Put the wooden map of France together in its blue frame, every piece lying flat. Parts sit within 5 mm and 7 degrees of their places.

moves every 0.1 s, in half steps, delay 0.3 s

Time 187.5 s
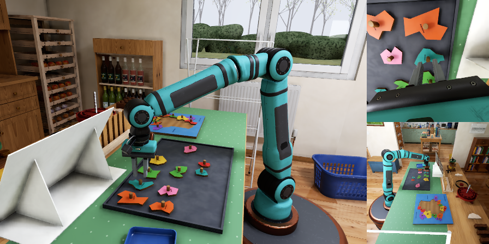C519 R466616439500600500400500506024

R500532502
R502524502
R502518502
R502510500
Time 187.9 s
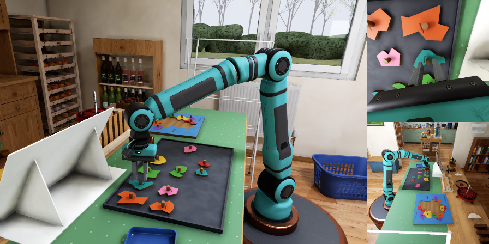C519 R466620439500600500400500506024

hold
hold
R502496502
hold
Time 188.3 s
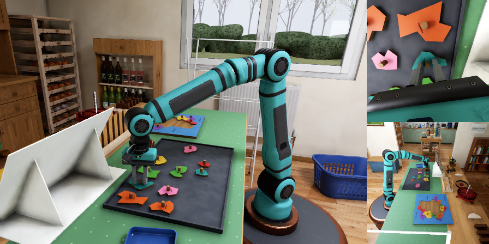C519 R466624439500600500400500506024

R502496502500500502476
hold
hold
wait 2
R502492502
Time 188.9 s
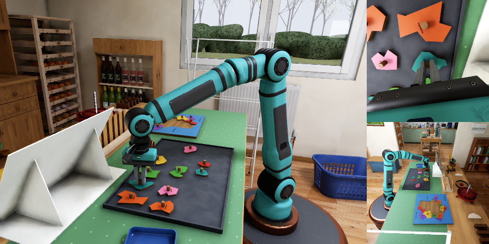C519 R466624439500600500400500506010

R502484502
R502468504
R505456510
R509450523
R517452543
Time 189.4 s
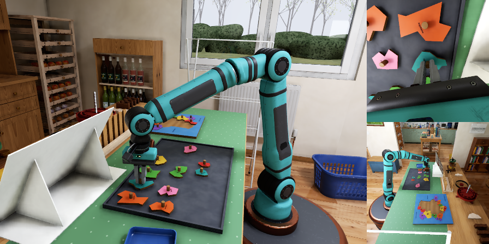C519 R466623439500600500400500506010

R524460571500498500500
R529468594
R534478614
R536484626500498500500
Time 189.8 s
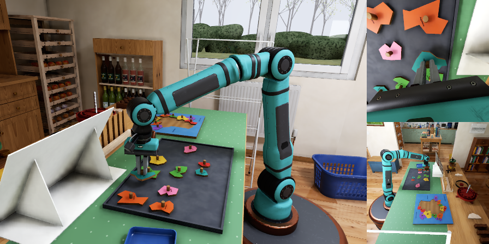C519 R467615444500600500400500506010

R537490632
R532494633500498500500
R530496635502498500500
R529498635502498500500
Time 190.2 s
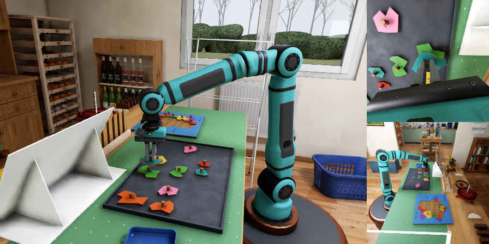C519 R473612464500600500400500504010

R527498637502498500500
R525498635
R520498637502496500500
R518498638
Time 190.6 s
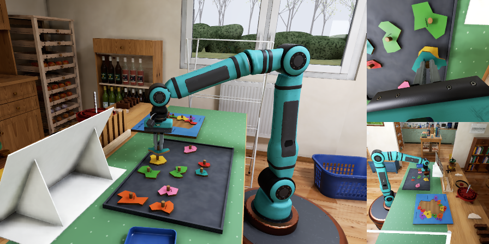C519 R478611487500600499400500503010

R515498638
R512498636502498500500
R510498638
R507498638502498500500
